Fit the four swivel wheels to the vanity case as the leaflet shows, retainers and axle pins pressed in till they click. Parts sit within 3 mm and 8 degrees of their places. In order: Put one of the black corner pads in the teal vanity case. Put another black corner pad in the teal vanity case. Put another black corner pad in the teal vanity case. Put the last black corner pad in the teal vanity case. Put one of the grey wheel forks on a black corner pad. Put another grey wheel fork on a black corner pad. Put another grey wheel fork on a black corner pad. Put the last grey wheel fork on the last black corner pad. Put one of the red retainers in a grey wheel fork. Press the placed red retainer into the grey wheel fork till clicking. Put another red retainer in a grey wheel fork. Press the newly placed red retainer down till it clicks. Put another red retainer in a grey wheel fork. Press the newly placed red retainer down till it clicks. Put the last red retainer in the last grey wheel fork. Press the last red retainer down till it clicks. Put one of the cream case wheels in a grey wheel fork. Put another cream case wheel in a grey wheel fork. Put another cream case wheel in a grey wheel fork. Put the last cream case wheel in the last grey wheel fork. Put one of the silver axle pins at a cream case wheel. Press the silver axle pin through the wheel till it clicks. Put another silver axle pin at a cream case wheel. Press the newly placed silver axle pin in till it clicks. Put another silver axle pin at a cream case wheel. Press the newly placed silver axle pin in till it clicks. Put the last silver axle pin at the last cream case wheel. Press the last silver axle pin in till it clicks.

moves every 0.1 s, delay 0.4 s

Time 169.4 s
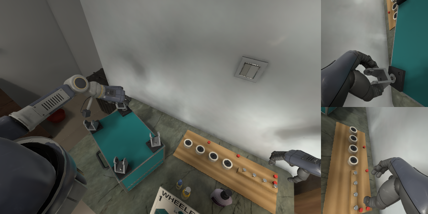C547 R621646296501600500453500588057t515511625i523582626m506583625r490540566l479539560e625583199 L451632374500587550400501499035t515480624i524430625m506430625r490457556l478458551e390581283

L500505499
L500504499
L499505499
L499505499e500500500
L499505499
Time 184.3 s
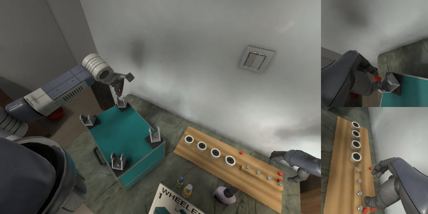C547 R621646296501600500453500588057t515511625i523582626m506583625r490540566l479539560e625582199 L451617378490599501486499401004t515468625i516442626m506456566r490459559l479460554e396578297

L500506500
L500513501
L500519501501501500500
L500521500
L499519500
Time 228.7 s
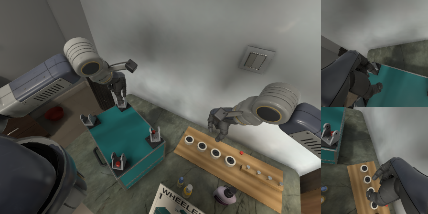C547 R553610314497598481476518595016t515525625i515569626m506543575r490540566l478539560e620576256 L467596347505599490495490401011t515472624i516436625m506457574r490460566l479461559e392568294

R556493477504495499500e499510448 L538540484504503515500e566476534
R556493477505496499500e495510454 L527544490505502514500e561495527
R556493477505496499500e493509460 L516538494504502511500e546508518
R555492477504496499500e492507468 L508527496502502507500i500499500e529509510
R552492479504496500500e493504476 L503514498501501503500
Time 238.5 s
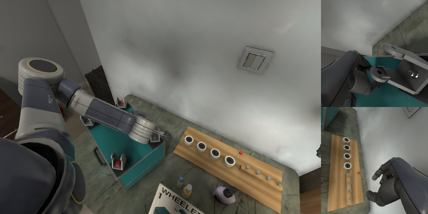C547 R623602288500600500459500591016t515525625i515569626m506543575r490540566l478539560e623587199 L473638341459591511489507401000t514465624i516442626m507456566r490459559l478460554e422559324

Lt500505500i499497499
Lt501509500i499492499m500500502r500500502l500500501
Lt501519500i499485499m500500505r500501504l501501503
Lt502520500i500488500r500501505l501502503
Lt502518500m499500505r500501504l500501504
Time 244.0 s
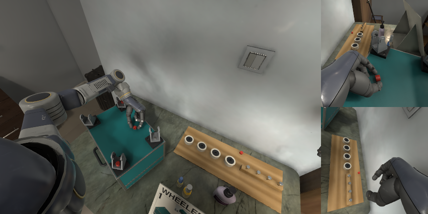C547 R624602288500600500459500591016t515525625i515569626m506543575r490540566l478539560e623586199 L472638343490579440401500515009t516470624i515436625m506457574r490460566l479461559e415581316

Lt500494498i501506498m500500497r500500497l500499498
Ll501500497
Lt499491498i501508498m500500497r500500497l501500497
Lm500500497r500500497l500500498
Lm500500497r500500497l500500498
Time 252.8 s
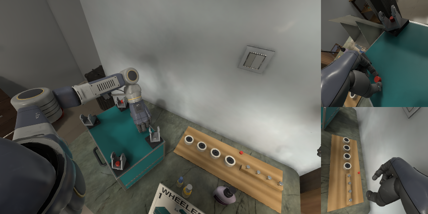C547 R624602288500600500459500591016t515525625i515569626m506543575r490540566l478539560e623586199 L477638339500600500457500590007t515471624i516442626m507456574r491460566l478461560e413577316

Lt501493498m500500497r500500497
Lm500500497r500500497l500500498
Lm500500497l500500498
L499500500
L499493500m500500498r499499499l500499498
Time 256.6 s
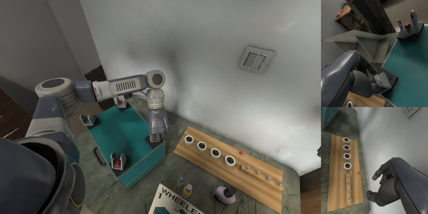C547 R624602288500600500459500591016t515525625i515569626m506543575r490540566l478539560e623586199 L495631324500600500486500599006t515470624i516444626m507456568r490458560l478460555e425574324

L499496500t500504500i500497499
L499493498t500505500i500497499
L499490496501500500500t500511500i499484499m500500502r500500502l500500502
L499488495t500518500i499478500m500501504r500501504
L500489494502500500500t500514500m500501505r500501505l500500503
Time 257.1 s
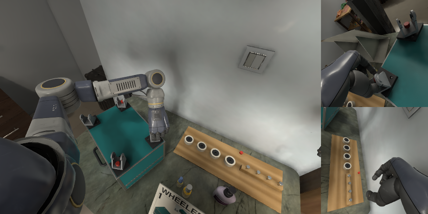C547 R624602288500600500459500591016t515525625i515569626m506543575r490540566l478539560e623586199 L495631325500600500486500599008t515471624i516441626m507456568r490458560l478460555e426574324

L500492493502500500500t500506500r500501503
L500495492503501500500m499500503r500500502
L500498491503501500500l501500501
L500501489503500500500r500500501e497497499
L501503488503500500500e497499499
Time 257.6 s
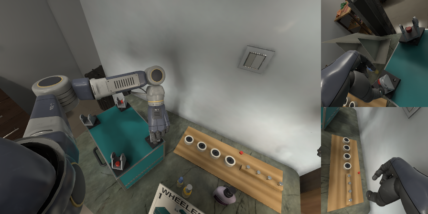C547 R624602288500600500459500591016t515525625i515569626m506543575r490540566l478539560e623586199 L495627324500600501486499599031t515486625i515423625m507456571r490459563l478460556e425572324

L501504488l500501501e497500499
L501504488502500499500
L500504491502500499500
L500503492502500500500
L500502495
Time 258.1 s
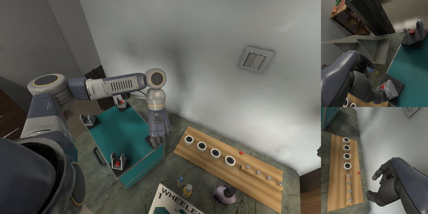C547 R624602288500600500459500591016t515525625i515569626m506543575r490540566l478539560e623586199 L496626319500600508487492599036t515488624i515418625m506457574r490460566l479460558e423571324

hold
hold
hold
L498501500
L498503500
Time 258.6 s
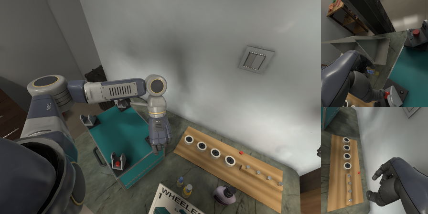C547 R624602288500600500459500591016t515525625i515569626m506543575r490540566l478539560e623587199 L497628315500599511487489599036t515488624i515418625m506457574r490460566l478461559e423571323

L498504500500501500500
L498505499
L499506499
L499507499
L499510500
L499513501
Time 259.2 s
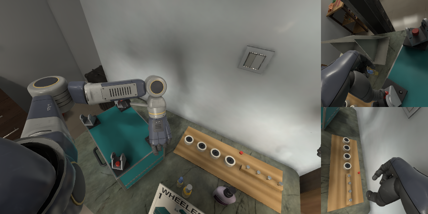C547 R624602288500600500459500591016t515525625i515569626m506543575r490540566l478539560e623587199 L497629315500599511487489599036t515488624i515418625m506457574r490460566l478461559e423572323

L499515501
L499518502
Lt499495501
L498517504t499493501
Lt499491501
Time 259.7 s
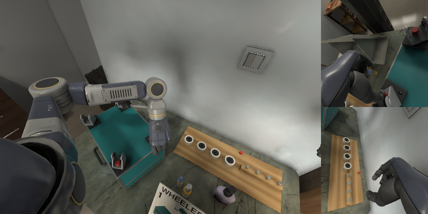C547 R624602289500600501459499591016t515525625i515569626m506543575r490540566l478539560e623587200 L497631315500599513488487598039t515491624i515418625m506457574r490460566l478461559e423573324

L498516505494500499500t499490501
Lt499489501
L499513505t500490501i500504500e502507500
L499498505t500492501e502500501
L500481504493499499500e500494501
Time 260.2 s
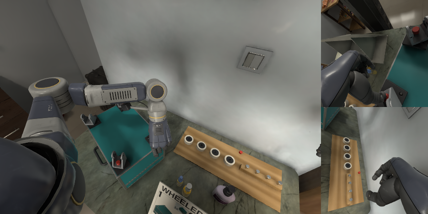C547 R624602289500600501459499591016t515525625i515569626m506543575r490540566l478539560e623587201 L497631315500599516488484598042t515494624i515418625m506457574r490460566l478461559e423573325

L504467503494496499500e500487502
L508464501497491499500t501498500i501504500
L516476503499482498500t501487498i501515498m501500498r500500498l501500499
L523490507500475498500t500498500i500503500m501500500r500501500l501500500
L525497510500472498500t500502500i499495500r500500501e502500501
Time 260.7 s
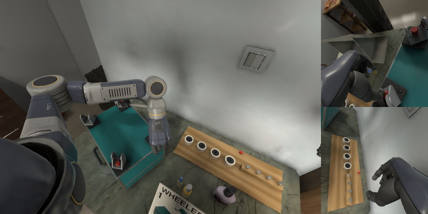C547 R624602288500600500459500591016t515525625i515569626m506543575r490540566l478539560e623586199 L497627315500599513487487598032t514486624i515421625m506457574r490460566l478461559e422570323

L525499511500471498500i499491501m500500501r500500501l500500501e502498501
L522500510500470498500e500497500
L520501508501471497500e498497499
L519503507501471497500e498497499
L520506507501471497500
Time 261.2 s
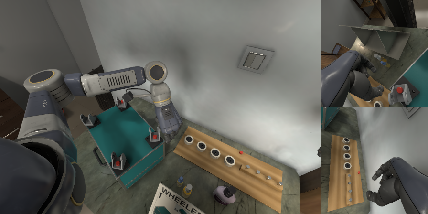C547 R624601288500600501459499591016t515525625i515569626m506543575r490540566l478539560e623586200 L505617318499599511458490590022t515480624i515429625m507457574r490460565l479461559e423567324

L521508508501471497500
L521510509500471498500
Re500500501 L522512509500471498500e512490506
L523514509501471497500
L524516509501470497500
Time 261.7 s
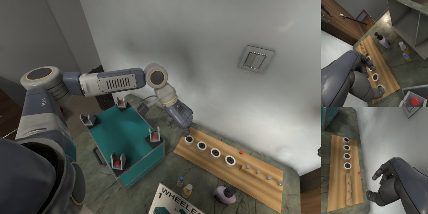C547 R624601288500600500459500591016t515525625i515569626m506543575r490540566l478539560e623586199 L517618324497599510416492554030t515484624i515422625m507457574r490460566l479461560e423565324

L525518509500470497500
L526521510500471498500
L526523511501471498500
L523521510501472498500
L518517508501474498500e530520503
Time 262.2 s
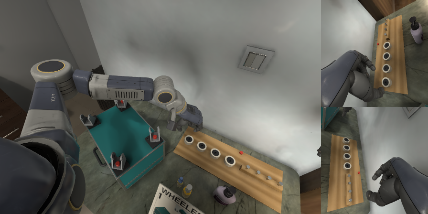C547 R624602288500600500459500591016t515525625i515569626m506543575r490540566l478539560e623587199 L531626329495600508400495497030t515484624i515422625m507457574r490460566l479461560e430561327

L513513505501479498500e526516501
L508509503501486499500
L503504501500493500500
hold
hold
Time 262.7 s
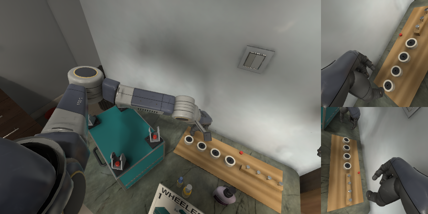C547 R623602288500600500459500591016t515525625i515569626m506543575r490540566l478539560e623587199 L544637335495600505415499448030t515484624i515422625m507457574r490460566l479461560e447570331

B500500499
B500500490
B500500475
B500501458
B501501445
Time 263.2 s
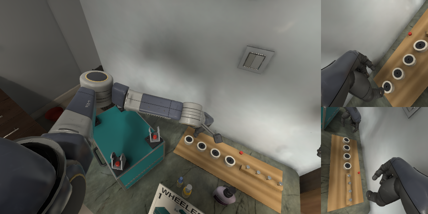C547 R623602288500600500459500591016t515525625i515569626m506543575r490540566l478539560e623587199 L547639336495600505423499437030t515484624i515422625m507457574r490460566l479461560e452573331

B501501437
B501500435
L499500500 B500501440
B500501449
B500500463
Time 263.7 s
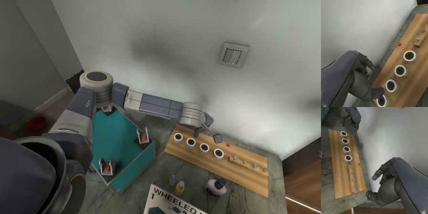C547 R624602288500600500459500591016t515525625i515569626m506543575r490540566l478539560e623587202 L547639336495600505422500437030t515484624i515422625m507457574r490460566l479461560e449573330

B501500481
hold
hold
hold
hold
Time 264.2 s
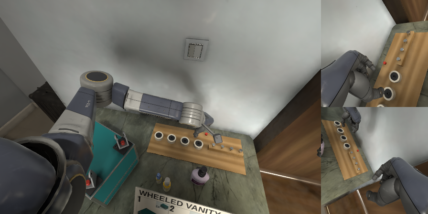C547 R623602288500600501459499591016t515525625i515569626m506543575r490540566l478539560e623587200 L547639336495600505422499437030t515484624i515422625m507457574r490460566l479461560e451573331

hold
hold
hold
hold
L502505505500498500500
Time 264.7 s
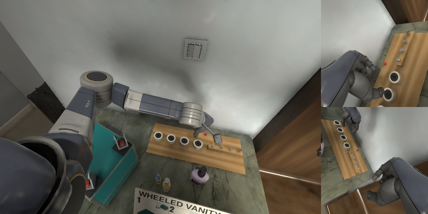C547 R623602288500600500459500591016t515525625i515569626m506543575r490540566l478539560e623587199 L547639336495600505422499437030t515484624i515422625m507457574r490460566l479461560e452573331

L507511510500495500500
L513519517501492500500
L518526524501489501500
L521531529501487501500e535516494
L522533531502487500500e538514492
L521531529502487500500
